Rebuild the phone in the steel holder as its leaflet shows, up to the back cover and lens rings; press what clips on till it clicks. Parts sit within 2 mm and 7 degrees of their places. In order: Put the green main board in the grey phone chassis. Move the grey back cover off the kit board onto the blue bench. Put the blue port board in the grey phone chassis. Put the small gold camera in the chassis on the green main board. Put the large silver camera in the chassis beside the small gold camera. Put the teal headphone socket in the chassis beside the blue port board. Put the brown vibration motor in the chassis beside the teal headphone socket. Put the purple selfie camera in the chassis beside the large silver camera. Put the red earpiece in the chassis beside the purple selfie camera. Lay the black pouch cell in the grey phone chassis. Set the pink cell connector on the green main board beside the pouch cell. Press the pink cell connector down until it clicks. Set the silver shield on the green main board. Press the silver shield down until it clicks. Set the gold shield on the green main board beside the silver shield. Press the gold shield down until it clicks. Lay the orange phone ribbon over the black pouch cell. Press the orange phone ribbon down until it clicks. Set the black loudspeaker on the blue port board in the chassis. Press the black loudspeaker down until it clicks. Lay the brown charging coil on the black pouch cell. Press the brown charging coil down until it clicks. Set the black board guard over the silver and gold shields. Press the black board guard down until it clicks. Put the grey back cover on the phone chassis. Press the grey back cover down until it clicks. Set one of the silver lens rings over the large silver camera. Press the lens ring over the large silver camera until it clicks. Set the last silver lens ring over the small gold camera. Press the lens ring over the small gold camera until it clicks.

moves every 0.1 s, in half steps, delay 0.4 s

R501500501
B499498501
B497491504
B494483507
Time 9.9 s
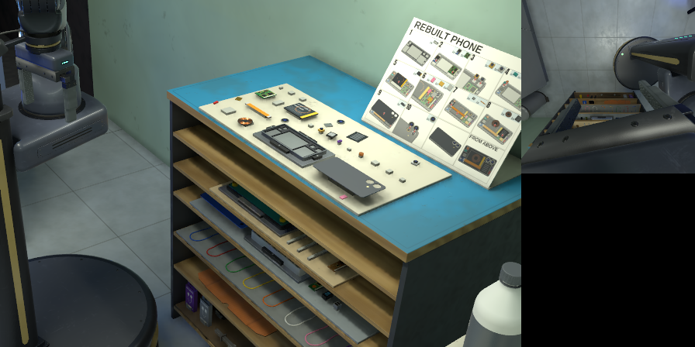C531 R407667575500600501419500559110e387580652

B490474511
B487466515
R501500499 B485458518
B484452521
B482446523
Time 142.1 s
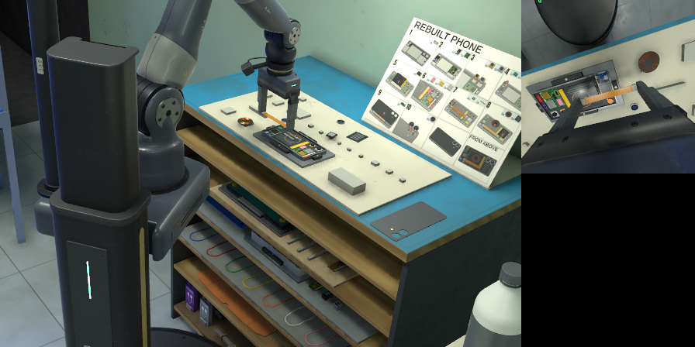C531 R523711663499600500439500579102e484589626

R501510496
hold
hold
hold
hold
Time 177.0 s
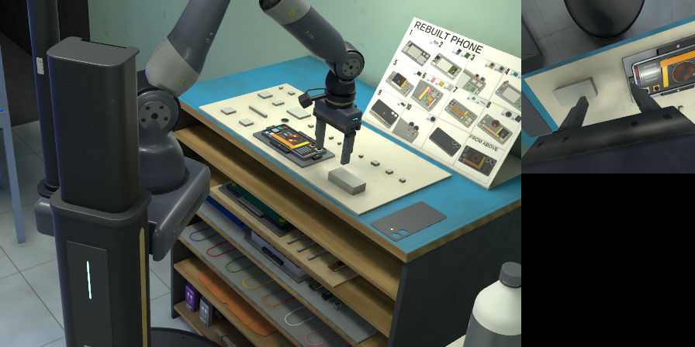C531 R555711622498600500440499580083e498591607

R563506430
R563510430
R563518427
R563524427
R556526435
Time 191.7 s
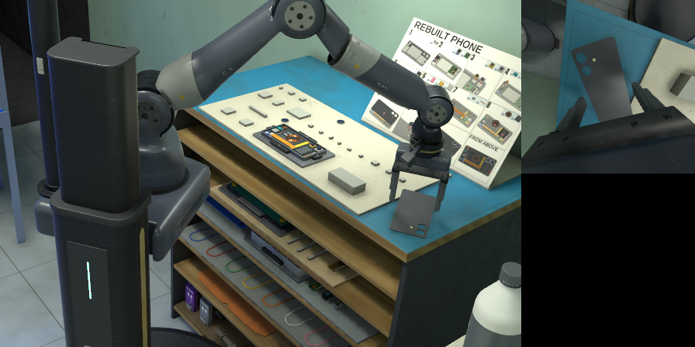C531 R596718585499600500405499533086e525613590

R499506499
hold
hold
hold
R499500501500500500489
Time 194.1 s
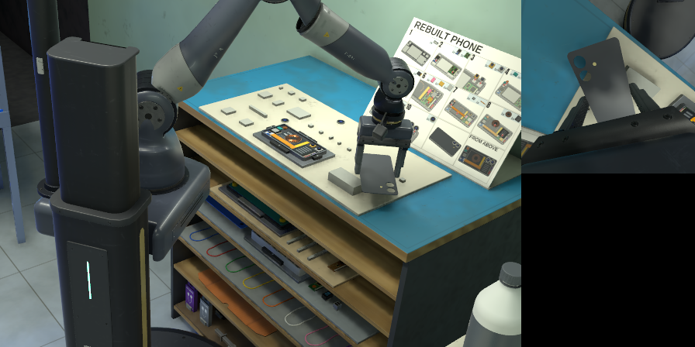C531 R575711606497600503400497502077e511599599

R432502573500470500500
R430506574499468499500
R430512572499468499500
R431516570500470500500
R437516567500472500500
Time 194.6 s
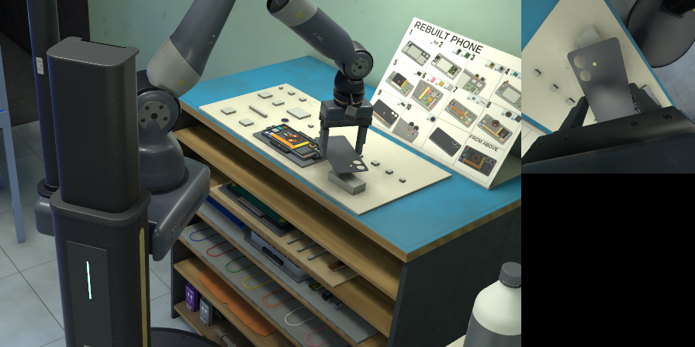C531 R557711626498600501404499473077e500592608

R442516561500474500500
R461512540500482500500
R480506519
R493502507500498500500
R497502503500498500500
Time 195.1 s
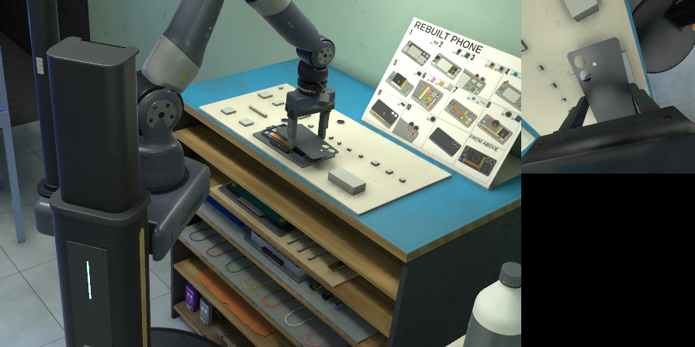C531 R539714646500600499416499446077e493590618

hold
hold
hold
hold
R500498497
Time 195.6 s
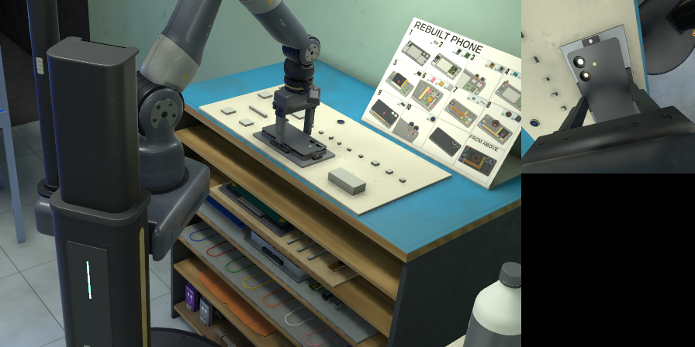C531 R533716652500600499421499439077e491591622

R501498496
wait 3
R500502500
R499504501
R499504501
R500502500500500500510
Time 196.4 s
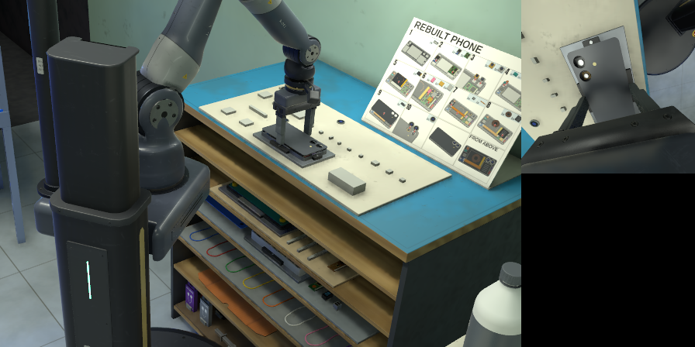C531 R533716652500600499421499439077e491590622

R499500499500500500505
R499500499
hold
hold
hold
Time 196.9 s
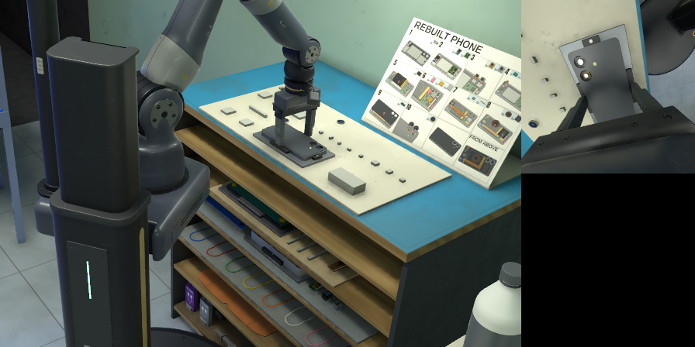C531 R533717652500600499421499439085e492591622

hold
R501492499
R501488499500500500473
hold
hold
R499498499
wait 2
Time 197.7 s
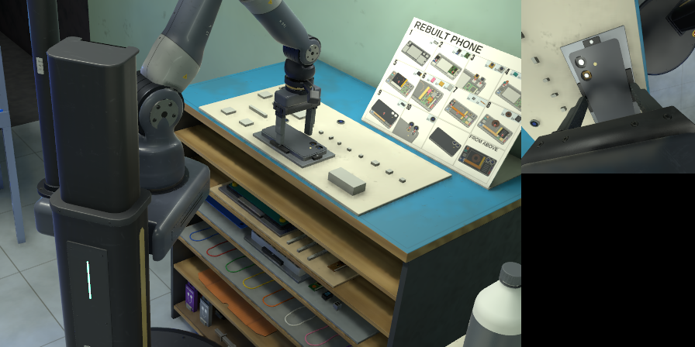C531 R533716652500600499421499439076e491590622

R500500500
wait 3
R500504500
R499506499
R499508499
R500508497
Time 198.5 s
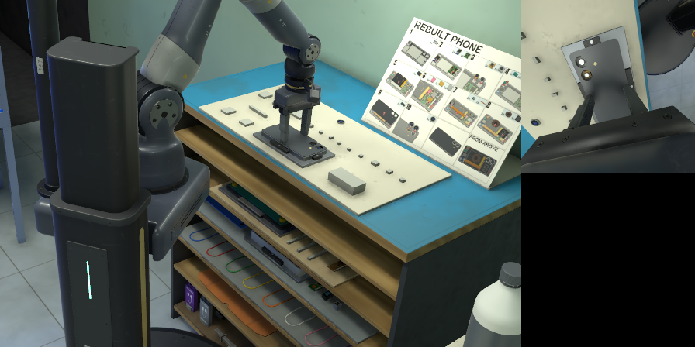C531 R533715652500600499421499439055e491590622

R501510499
R500514500
R499518499
R499522499
hold
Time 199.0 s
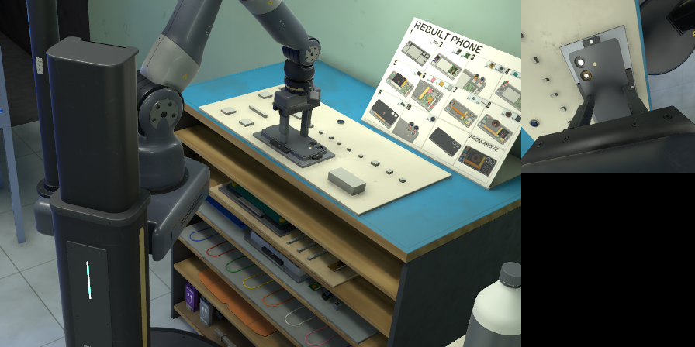C531 R533716652500600499421500439055e491591622

hold
R501514499
R500508500500500500475
R501492501500502500500
R507478507500504500500
R522470523500510500500
R536474541500516500500
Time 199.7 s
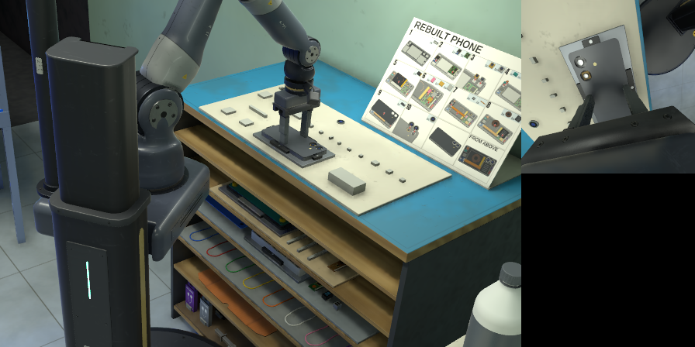C531 R533717652500600499421499439055e492591622

R548486557500524500500
R557494568500528500500
R562498572500530500500
R563500570501530499500
R562504569501530499500
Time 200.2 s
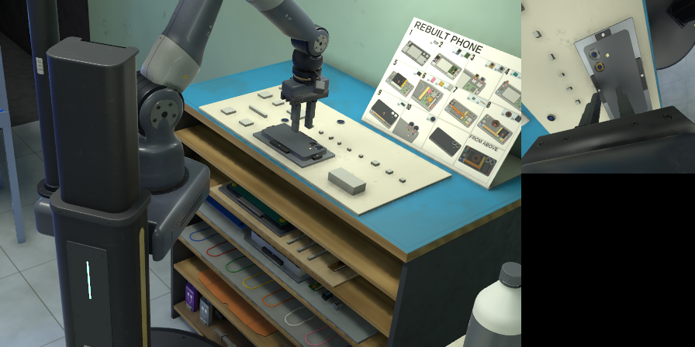C531 R539711658500600499415499447030e492591623

R560506570501528499500
R557514565500526500500
R548522554500524500500
R532520537501516499500
R514512518501506499500
